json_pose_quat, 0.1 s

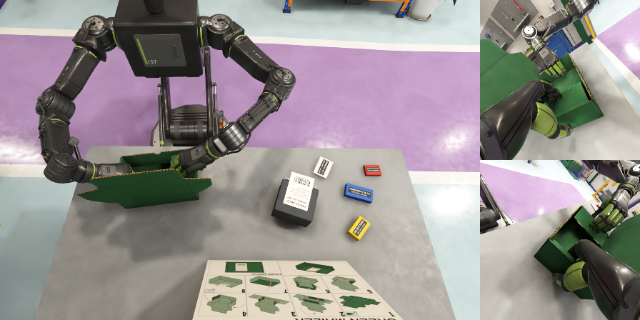R 550 -110 817, 1 2 -100, -26 96 2, 3, tips 15 34 124, 19 53 125, 5 52 124, -13 48 122, -27 50 109. L 537 109 871, 4 -20 -98, -19 96 -20, 62, tips 15 -10 125, 21 -86 125, 4 -87 125, -13 -86 122, -28 -89 109. Base. Camera 922 244 1657, -46 3 -89, 5 100 2
{"right": {"position": [0.550, -0.110, 0.817], "rotation": [0.006, -0.133, 0.991, 0.010], "gripper": 0.003, "thumb": [0.015, 0.034, 0.124], "index": [0.019, 0.053, 0.125], "middle": [0.005, 0.052, 0.124], "ring": [-0.013, 0.048, 0.122], "little": [-0.027, 0.050, 0.109]}, "left": {"position": [0.537, 0.109, 0.871], "rotation": [0.010, -0.097, 0.990, -0.101], "gripper": 0.062, "thumb": [0.015, -0.010, 0.125], "index": [0.021, -0.086, 0.125], "middle": [0.004, -0.087, 0.125], "ring": [-0.013, -0.086, 0.122], "little": [-0.028, -0.089, 0.109]}, "base": [0.000, 0.000, 0.000]}

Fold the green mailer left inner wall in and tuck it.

{"right": {"position": [0.551, -0.112, 0.809], "rotation": [0.005, -0.132, 0.991, 0.006], "gripper": 0.000, "thumb": [0.017, 0.062, 0.112], "index": [0.019, 0.038, 0.119], "middle": [0.005, 0.047, 0.121], "ring": [-0.012, 0.045, 0.120]}, "left": {"position": [0.544, 0.102, 0.861], "rotation": [0.000, -0.056, 0.996, -0.073], "gripper": 0.031, "thumb": [0.016, -0.033, 0.121], "index": [0.021, -0.072, 0.124], "middle": [0.004, -0.078, 0.124], "ring": [-0.013, -0.082, 0.122], "little": [-0.028, -0.084, 0.109]}}
